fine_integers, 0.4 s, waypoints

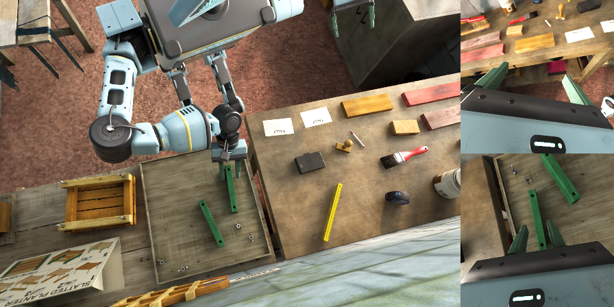R 536 -125 90, 57 -19 -80, -31 -95 0, 38. L 255 520 183, 81 -11 -58, -39 -84 -39, 110. Base. Camera 730 -250 964, -28 17 -94, 44 90 3
53576,-12468,8987,28498,-4560,9464,3819,25463,52008,18295,-25224,8177,-13533,11000,0,0,0

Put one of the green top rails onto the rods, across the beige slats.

56405,-13207,2714,27890,-4222,11105,3819,25462,52010,18295,-25227,8172,-13538,11000,-16,-11,0
